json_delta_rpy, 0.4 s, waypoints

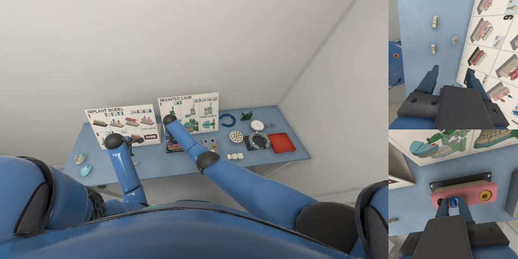R 521 163 941, 0 0 -100, 19 -98 0, 26. L 417 402 1013, 30 16 -94, 93 17 33, 69. Base. Camera 102 5 1717, 56 4 -83, 6 -100 0

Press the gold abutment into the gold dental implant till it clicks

{"right": {"position": {"x": 0.0, "y": 0.1, "z": 4.8}, "rotation": {"roll": 0.1, "pitch": 0.0, "yaw": 0.0}, "grip": 0.34}, "left": {"position": {"x": -0.2, "y": 0.0, "z": 0.2}}, "base": {"forward": -0.1, "left": 0.0, "turn_left": 0.0}}
